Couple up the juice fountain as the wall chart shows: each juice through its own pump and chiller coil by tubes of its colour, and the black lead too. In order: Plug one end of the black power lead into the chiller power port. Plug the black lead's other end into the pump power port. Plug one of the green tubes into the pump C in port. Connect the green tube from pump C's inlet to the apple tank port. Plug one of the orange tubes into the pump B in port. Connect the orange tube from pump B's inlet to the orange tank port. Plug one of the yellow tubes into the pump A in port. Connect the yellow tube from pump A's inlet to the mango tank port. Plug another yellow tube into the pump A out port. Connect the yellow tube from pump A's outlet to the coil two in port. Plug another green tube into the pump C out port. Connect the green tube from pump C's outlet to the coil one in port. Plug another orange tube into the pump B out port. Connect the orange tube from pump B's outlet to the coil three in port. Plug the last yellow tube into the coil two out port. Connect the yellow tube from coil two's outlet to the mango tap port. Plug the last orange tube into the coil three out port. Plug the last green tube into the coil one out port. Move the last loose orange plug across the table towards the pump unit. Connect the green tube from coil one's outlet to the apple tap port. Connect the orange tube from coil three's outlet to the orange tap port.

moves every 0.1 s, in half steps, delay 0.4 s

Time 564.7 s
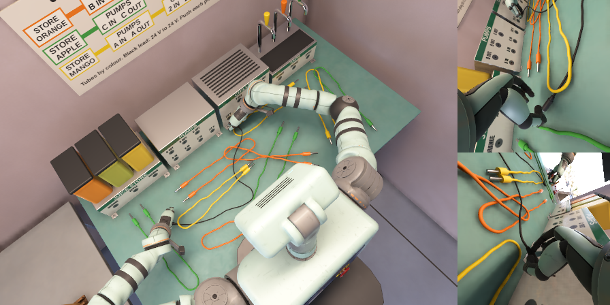C567 R478769392479595523424499435002t515528591i516548592m505538554e573730379 L417770298471596504485500401012t515478591i514443592m505464562e400689216

R495496506
R496498505
Ri500496497
Rt500505498i500495497
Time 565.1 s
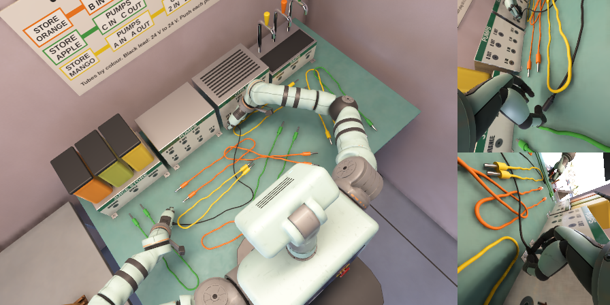C567 R477769393479594526423500436002t515528591i516548592m505538554e572730379 L417770298471596504485500401012t515478591i514443592m505464562e400689216

Rt500506498m500500499
Ri501493496
Rt501509497i502491495 L502500501
R502496501502500501500t501514493i503486491 L503506500500498500500
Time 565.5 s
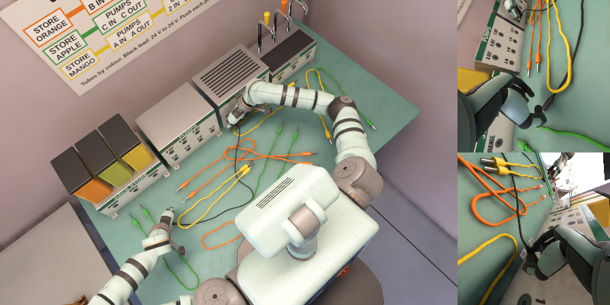C567 R476769394478594526423500436002t516528591i516548592m505538554e571730380 L417770298471596504485500401012t515478591i514443592m505464562e400689216

Rt502519489i504482487 L501514498
R502498501502498501500i504482486 L501526498
Rt502519489i504481486 L501534498
R502498501502500501500 L501528498
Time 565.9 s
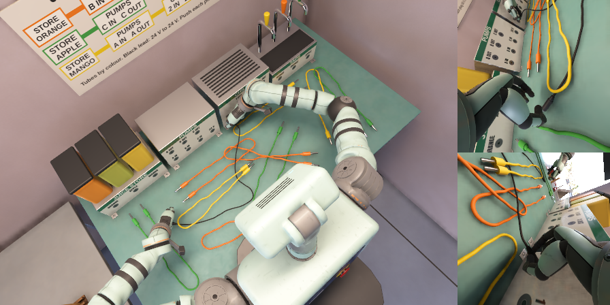C567 R476769394478594526423500436002t516528590i515548592m505538553e571730380 L417770298471596504485500401012t515478591i514443592m505464562e400689216

R500498503m500500499 L503518500
R499496504502500501500 L500506500502498501500
R498496506
R494496508 L501498498500500500500
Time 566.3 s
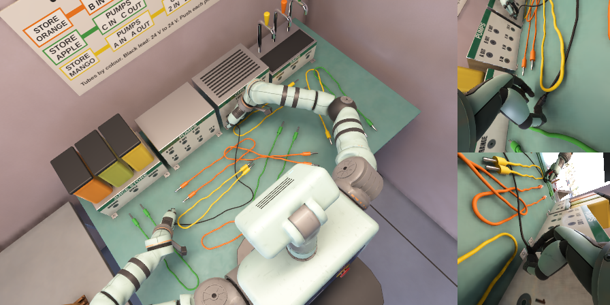C567 R476769394477594527424500435001t516529590i516548592m505538553e571730379 L417775298471596504486500401012t515478591i514443592m505464562e399693218

R491496511
R493496512
R494496513
R493496515
